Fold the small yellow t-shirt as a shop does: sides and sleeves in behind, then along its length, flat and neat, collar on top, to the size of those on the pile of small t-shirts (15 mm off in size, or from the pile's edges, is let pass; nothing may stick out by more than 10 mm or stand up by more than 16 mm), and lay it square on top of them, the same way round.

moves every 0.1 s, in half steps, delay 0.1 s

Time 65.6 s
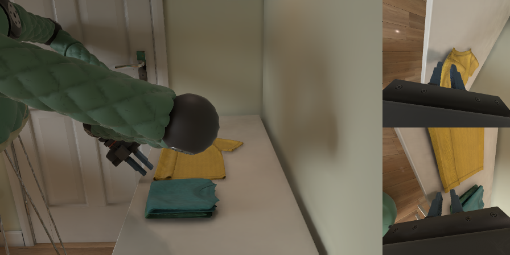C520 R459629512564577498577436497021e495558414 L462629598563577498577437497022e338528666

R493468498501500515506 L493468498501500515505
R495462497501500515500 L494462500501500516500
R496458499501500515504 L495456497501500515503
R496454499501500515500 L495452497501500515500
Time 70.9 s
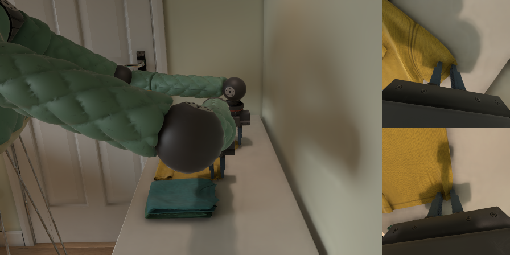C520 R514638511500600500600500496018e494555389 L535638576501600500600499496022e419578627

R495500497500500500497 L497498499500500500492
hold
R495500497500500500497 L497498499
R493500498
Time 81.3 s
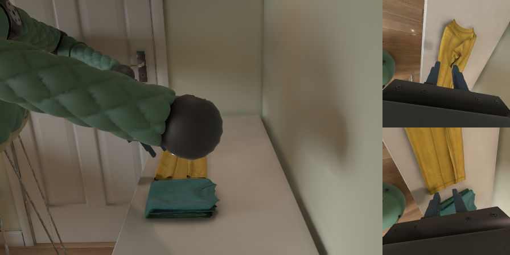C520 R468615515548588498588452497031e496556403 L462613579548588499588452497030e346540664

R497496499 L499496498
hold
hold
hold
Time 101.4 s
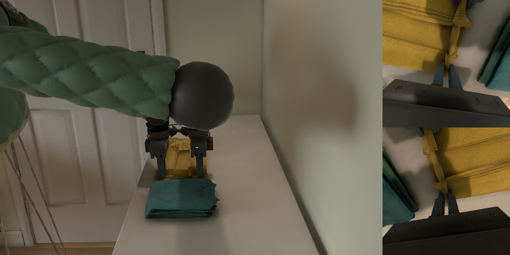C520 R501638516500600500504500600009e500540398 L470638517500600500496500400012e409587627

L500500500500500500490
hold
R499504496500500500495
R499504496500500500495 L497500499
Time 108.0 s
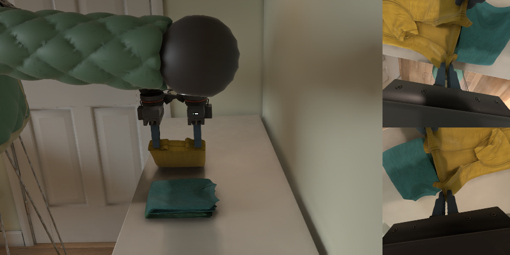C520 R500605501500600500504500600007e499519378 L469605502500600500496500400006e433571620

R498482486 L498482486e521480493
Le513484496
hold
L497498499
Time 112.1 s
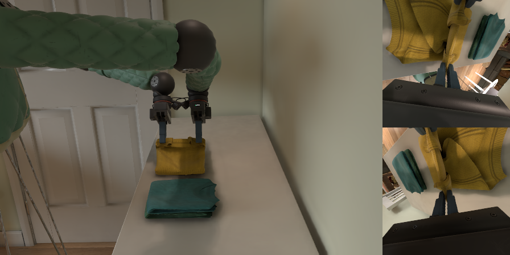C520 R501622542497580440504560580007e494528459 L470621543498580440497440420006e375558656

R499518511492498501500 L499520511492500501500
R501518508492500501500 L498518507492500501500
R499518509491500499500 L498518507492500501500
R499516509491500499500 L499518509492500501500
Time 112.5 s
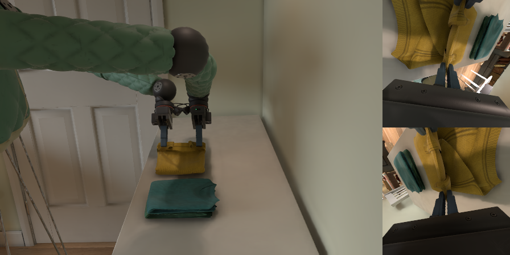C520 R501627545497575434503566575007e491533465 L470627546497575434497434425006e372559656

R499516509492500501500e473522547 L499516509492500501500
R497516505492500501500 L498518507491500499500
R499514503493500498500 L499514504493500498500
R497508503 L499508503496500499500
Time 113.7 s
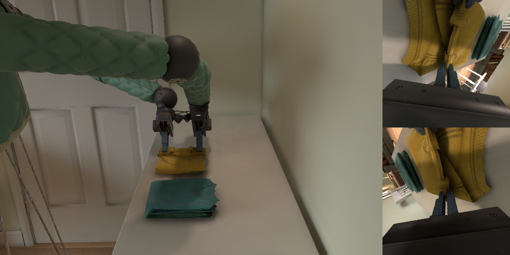C520 R501632547497571429503571570007e487536473 L470631549498571429497429429006e370561656

R499496498500500500512 L497496499500500500512
R499494496
R499494496500500500509 L499494496500500500510
R497492497 L498492494
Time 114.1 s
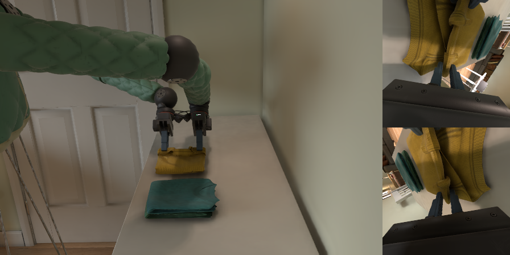C520 R501631547497570429503571570028e487536473 L470631549497571429497429429027e370561656

R498492494500500500509 L498492494500500500509
R497490492 L499490492
R497490491 L499490492
R497492492 L498492494
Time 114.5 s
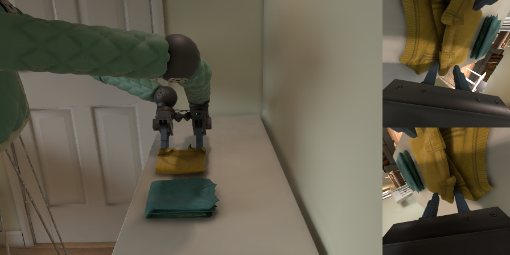C520 R501630546497570429503571570037e488535471 L470629548497571429497429429036e370561656

L499496496
hold
hold
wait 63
R499498496513500500506 L499496498513500500506
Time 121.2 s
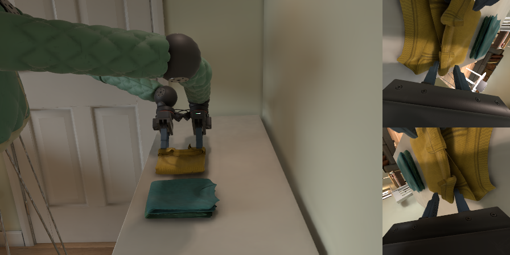C520 R501630546497570429503571570037e488535471 L470629547497571429497429429036e371561656

R499498498525500498512 L499498498525500500512
R499496496531500498500 L499496496529500499500
R496498499529500499514e517496461 L499498498529500499510
R498498501529500499500 L500498500529500499500e532496496
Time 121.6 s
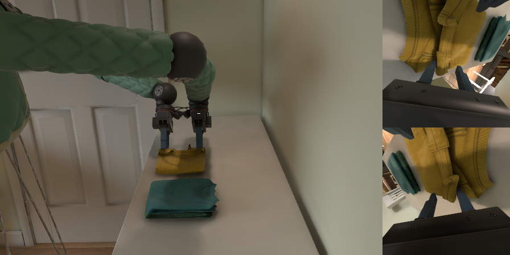C520 R501630546498583445504555583054e493533460 L470630547498583445497445417054e375560656

R497496503529500499506 L499498503529500499506
R498496501529500499500 L499498503529500499500
R497498499529500499500 L498498501529500499500
R498500501527500499500 L500498500527500499500
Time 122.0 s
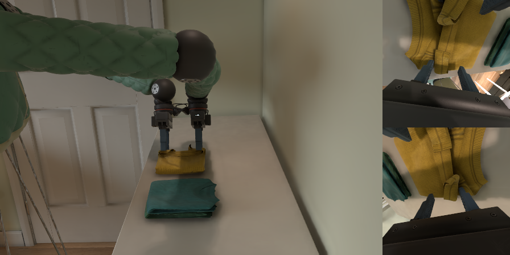C520 R501630547499593464504536593060e497532448 L470630548499593464496464407060e381559655

R498502501523500501505 L498500501525500500505
R498502501523500501500 L498504501523500499500
R499504503523500499500 L499504503523500499500
R498506501523500499500e503516472 L499504503523500499500
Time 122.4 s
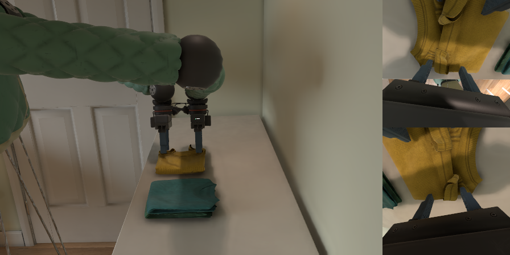C520 R501631547499598481504519598065e499534438 L470631549500598481496481402065e387561652

R499506503523500499505 L497504503523500499505
R499502503525500500500 L498502501525500500500
R499500503523500499500 L499502503523500501500
R499498503513500500500 L499500503513500500500
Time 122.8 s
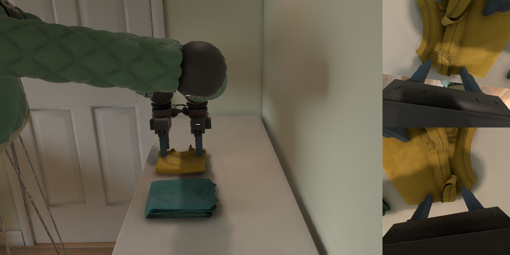C520 R501632548500600498504502600070e500537429 L470632550500600498496498400070e393563649

R496500506504500501500 L498498507
R496498508 L499498509
R499496509 L498498507
R499496509 L498498507
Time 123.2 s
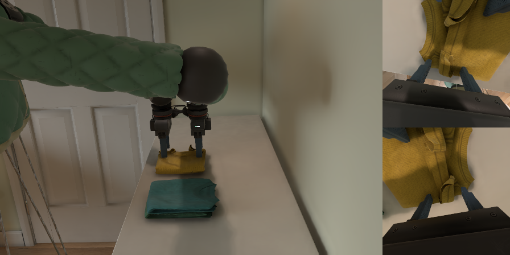C520 R501633550500600500504500600070e500538430 L470632552500600500496500400070e393563649

R498498507 L498496507
R501498508 L499496509
R501496510 L499498511
R499496511 L500498513
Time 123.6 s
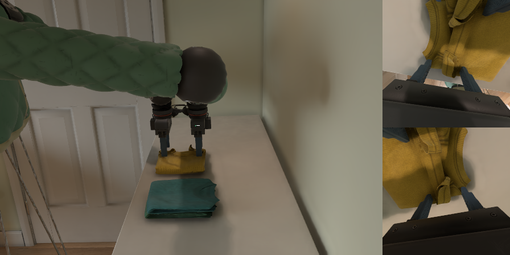C520 R501633552500600500504500600070e499538432 L470632554500600500496500400070e391562650

R497498511 L500496513
R498498513 L498496513
R499496515 L498498513
R499496515 L499498515
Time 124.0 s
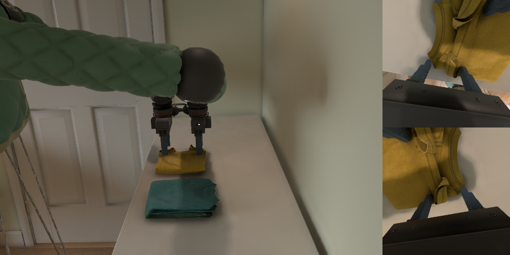C520 R501633556500600500504500600070e499539435 L470632557500600500496500400070e389560652

R499496515 L499496515
R499496517 L499496515
R501496515e494504525 L501498515
R499496509e495502523 L499498511502500499500
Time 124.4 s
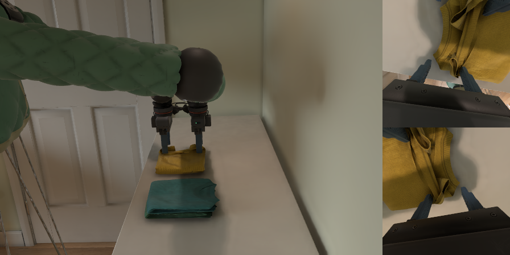C520 R501633559500600500504500600070e498539439 L471632561500600499496499400070e387559653

hold
hold
hold
hold
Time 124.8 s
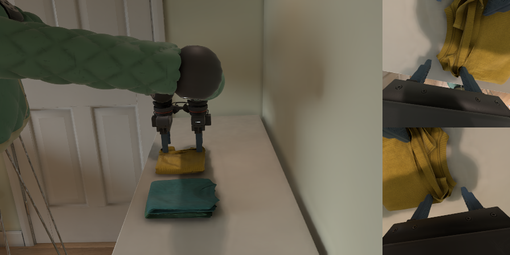C520 R501633560500600500504500600070e498538439 L471632562500600500496500400070e387558653

hold
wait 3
R499498503 L499498503
R500500506 L500500506
R499500509 L499500509
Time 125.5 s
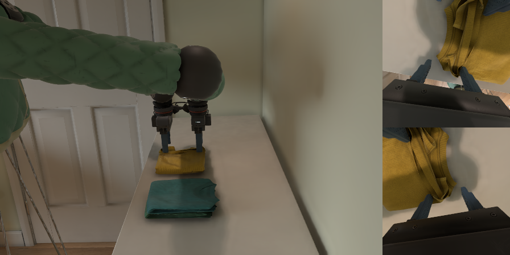C520 R501633561500600500504500600070e498539440 L471633563500600500496500400070e386558654

R499500509 L499500509
R499498509 L499498509
R499498509 L499498509
R499498509 L499500509
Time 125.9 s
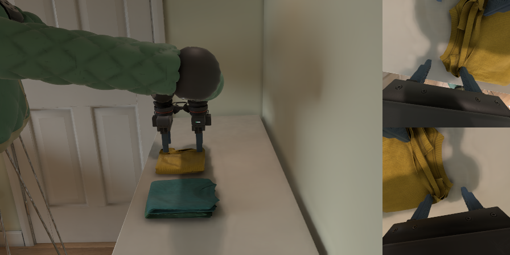C520 R501634563500600500504500600070e497540443 L471633565500600500496500400070e385557654

R499500509 L499500509
R499498511 L499498509
R499498511 L499498509
R499498509 L499498511
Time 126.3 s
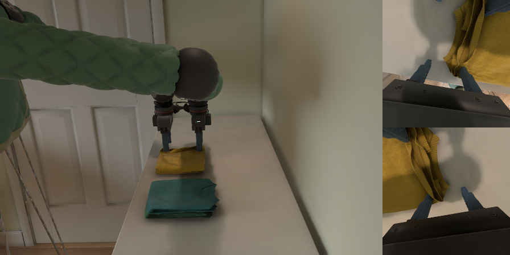C520 R501634566500600500504500600070e496540445 L471634567500600500496500400070e383556655

R499500509 L499498511
R499498511 L499498509
R497498511 L499500509
R499498509 L499498511
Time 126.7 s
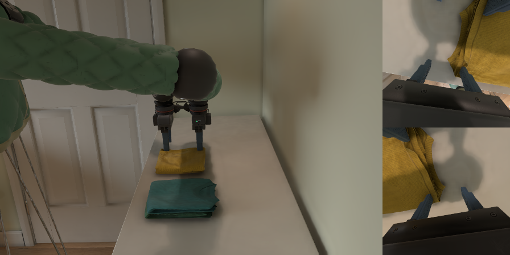C520 R502634569500600500504500600070e495541448 L471634570500600500496500400070e382555656

R499498509 L499498511e501494502
R499498511 L499498511e501494502
R499498511 L499498511e499496503
R497498505
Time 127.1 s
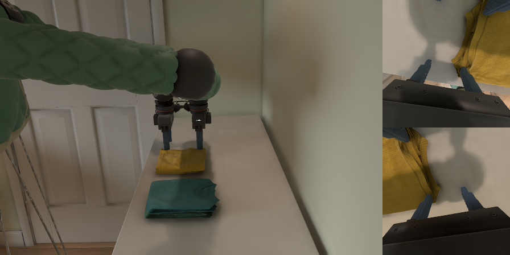C520 R502635571500600500504500600070e495541450 L471634572500600500496500400070e381554657

hold
hold
hold
R501480502 L496480501
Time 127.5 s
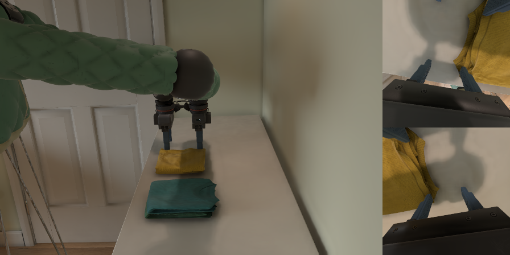C520 R502635572500600500504500600070e495541450 L471634573500600500496500400070e381553657

R502466506502500499500 L494466502
R501462504e500484513 L494462502
R501464497 L494466502500502500500
R501464485500504500500 L498468507500506500500
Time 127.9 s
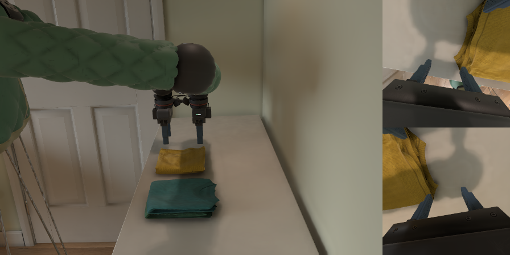C520 R502628572500600501504499600070e496537450 L470628574500600500496500400070e379550658

R500468468500510500500 L501470508500510500500
R499470446500512500500 L503472508500512500500
R499470427500512500500 L504476507500512500500
R496472413500512500500e517486431 L504478507500512500500
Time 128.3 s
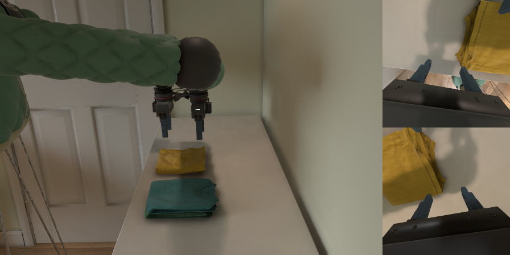C520 R502621559500600501513499599070e499533438 L471622576500600500486500401070e379547659

R496478411500510500500e514486428 L503482503500514500496
R496482413500510500500e511492431 L504486501500522500500
R496486419500514500494e508496434 L508490499502532499496
R493490429501524502500 L509492497502538499500
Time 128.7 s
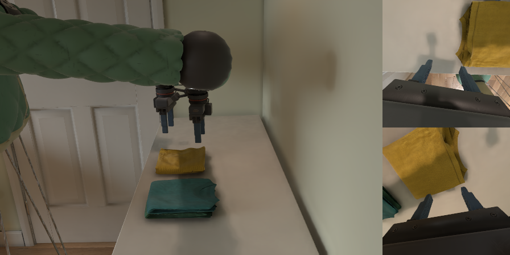C520 R502618542501600501523499597066e502529421 L473619577500600500467500405063e379546660

R489492436501532502489 L511492496502538499496
R487494435501536502500 L515490495503538501500
R483496436500538500495 L515490493503536501496
R479496437500538500500 L516492492500536500500
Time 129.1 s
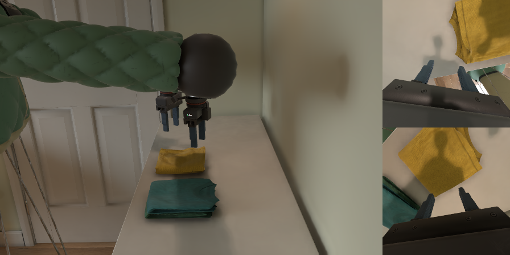C520 R499617528501600502549498587054e502530406 L476618576500600501442501419055e383546659

R474496439501538502494e496506449 L518492492500538500497
R473496444503538501500e494506451 L518492492502538499500
R472496448503538501495 L520494491502538499496
R472496454501538502500 L520494489503536501500
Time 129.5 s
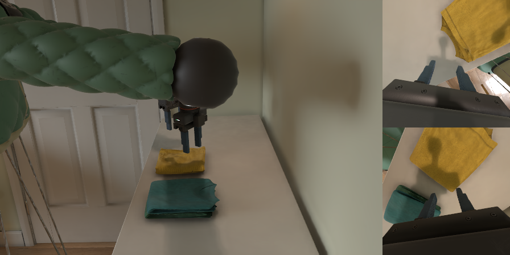C520 R494617518500600503570497572043e501531393 L480617575500600502423501436048e387547657

R473496463501538502495 L522494489503536501497e534502489
R474498473501538502500 L522494489500538500500
R475498483503538501500 L522494489500538500496
R476498491503536501500 L520494489503538501500
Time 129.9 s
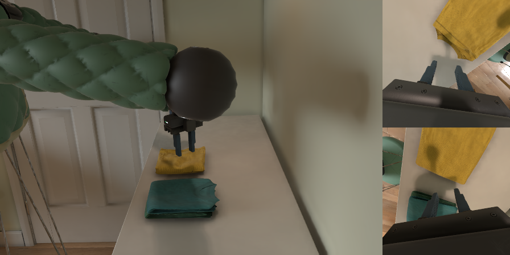C520 R488617512500600504587498548038e499534387 L485617573500600502408501460041e392547655

R478498497503536501500 L522494489503536501497
R478498499503536501500e497516505 L519496487500536500500
R478500499501534502500 L515498489500534500500
R487498498501522502500 L508496493502522499500
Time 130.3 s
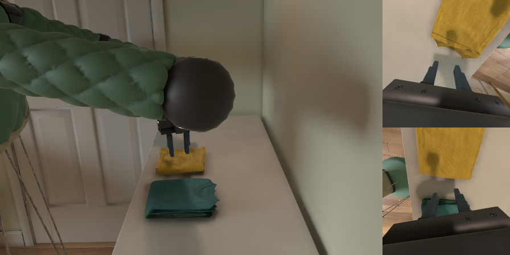C520 R484617511501600505597498523038e498536386 L490617571500600503401500487038e397547654

L503496495
hold
R497498499
R496498499500502500500 L499496496500502500500
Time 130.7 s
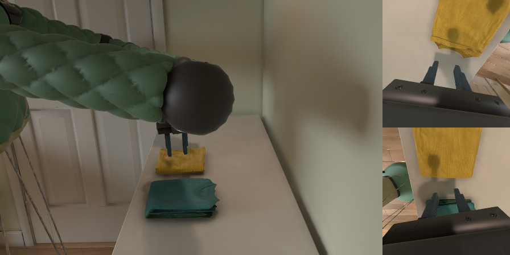C520 R483617512500600505598499520038e498537386 L490617570500600504400501490038e398547653

R489500499502516499500 L506496492501516502500
R480500498503530501500 L515496487503530501500
R476502497503536503500 L520498483503536501500
R477502499503536503500 L520498483503538501500
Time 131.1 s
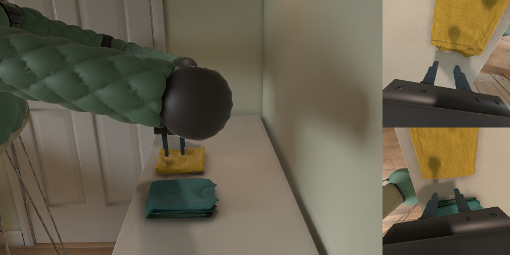C520 R480618512500600507600500498038e497541385 L494617568500600505401499512038e402548651

R478502499503536501500 L519496481503538501500e537500484
R478502499503538501500e494520502 L520496479503538501500e541498482
R478504499503538503500 L520498477503538501500
R480504498503536503500 L519498475503536501500
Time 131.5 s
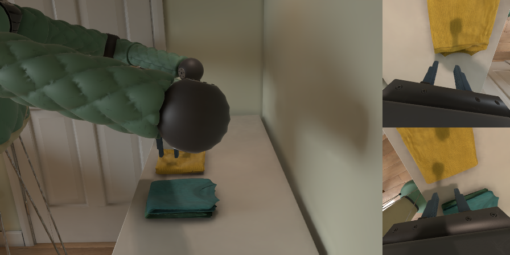C520 R476619512501600509596502473038e496545384 L498617564500600506407498537038e408547649

R480504498501536504500 L518498473503538503500
R483502499503536503500 L518498473503538503500
R485502501503536503500 L516498472503538501500
R487504498503536503500 L513498470503536501500
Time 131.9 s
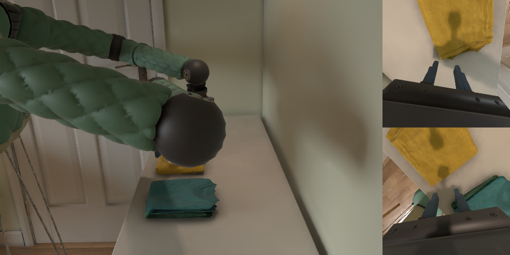C520 R472620512501599510583505445038e494551383 L502617557500600508424495565038e415548645

R487504500503536503500e493522498 L511498469503536503500
R490502501504536505500 L509500470503538503500
R492502503504536505500 L506500468503538503500
R493504504501536504500 L502498468503536503500
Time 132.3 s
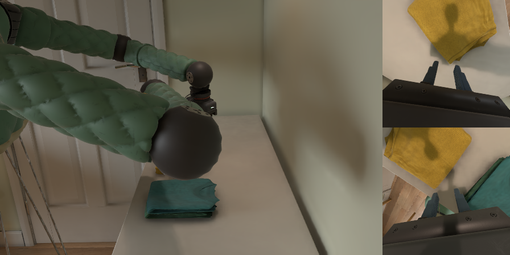C520 R471621513500599512567509427038e492556382 L504618552500599510442492581038e422548641

R492504507501536504500 L498500463503536503500
R490504509504534505500 L496502461503536503500
R492504509504534505500 L494506458504536505500e537498473
R494504508504536505500 L494508451506536504500e542502467
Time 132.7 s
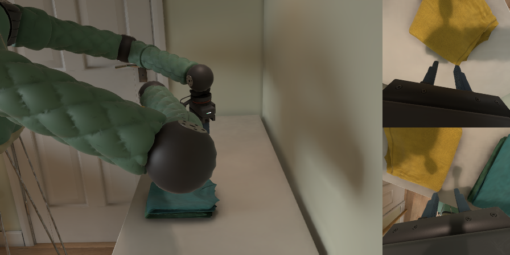C520 R469623515500599514545512411038e490562383 L504619544500599512467488594038e428548636

R494504508503536503500 L494510449506536504500e541506465
R494504508503536503500 L492512450506536504500e539510464
R494504508504534505500 L494510456504536505500
R496504508504534505500 L493510460504534505500
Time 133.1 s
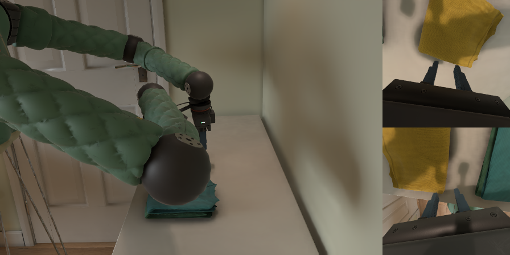C520 R469624517501599516516516403038e488568384 L503622533501599516498484599038e435549630

R496504508502534506500e491524503 L492508465503520503500
R496504506502532506500 L493508466
R497504503503520503500 L494508470
R499506503 L492506471
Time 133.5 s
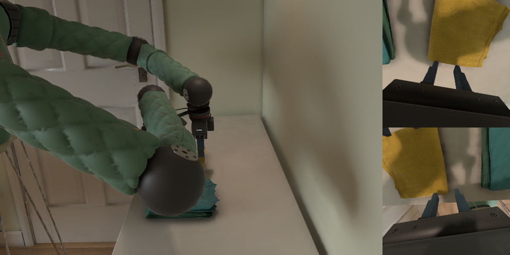C520 R468626518501598518496518402038e485573385 L502625526501598517504483598038e440551625

R501504502 L493506473
R498504501500500500500 L493508473
R498504501 L492508475
R500504500 L493506479
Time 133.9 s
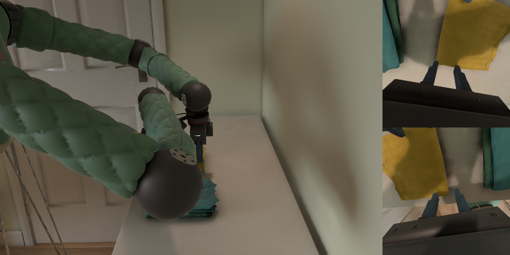C520 R468627519501598518496518402038e485574385 L500627521501598517504483598038e442553622

R500504500 L492506482
R500506500 L492508484
R501512502 L494514489
R499518504 L497520497
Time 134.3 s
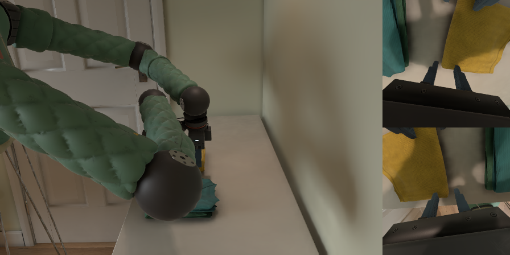C520 R469630520501598518496518402038e484575385 L499630518501598517504483598038e443555620

R497520505 L499520503
R499520503e497506505 L499520503
R500518500 L498518501
R500514500 L497514499
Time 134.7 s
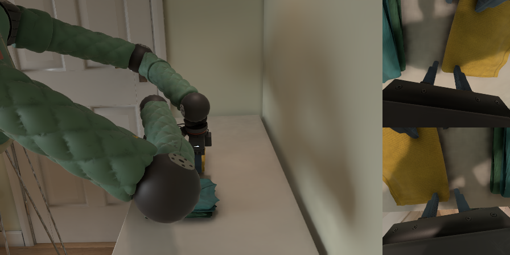C520 R469635521501598518496518402038e484576386 L499635519501598517504483598038e442557619

R497510499 L497510499
R497508499 L497506499
R499506498 L499506498
R499506498 L499506498
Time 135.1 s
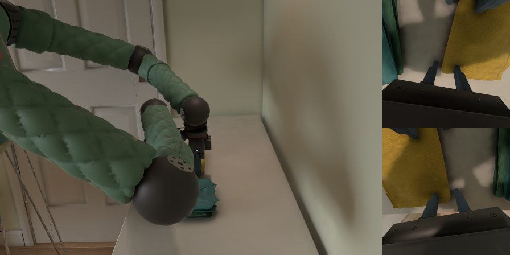C520 R469637521501598518496518402038e483577386 L499637519501598517504483598038e442558619

R499504498 L499504498
R499502498
L497500499
hold
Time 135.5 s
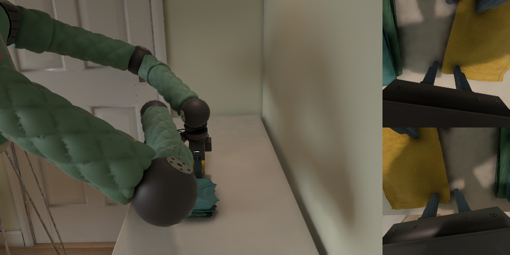C520 R469638521501598518496518402038e483578386 L499637519501598517504483598038e442558619

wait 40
R499502498 L499500498
R499502498500500500497 L499500498500500500497
R498502501
R498502501502500499496 L500500500502500499500
R498502501 L498500501
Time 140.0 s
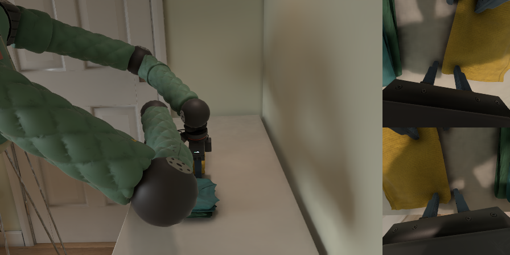C520 R469638521501598518496518402034e483578387 L499638519501598518504482598036e442559619

R498502501502500499500 L498498501502500499496
R499502503502500499500
R499502503504500501495 L498500501502500499500
R499502503 L499498503
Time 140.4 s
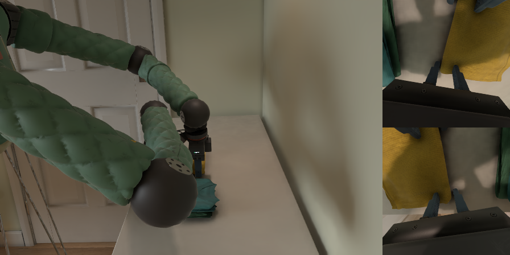C520 R469638521501598519496519402029e482578386 L499638520501598519504481598032e442558619

R498502501502500499497 L499498503503500501495
R499502503502500499500
R498502501502500499497 L498498501502500499497
R498502501502500499500 L499498503502500499500
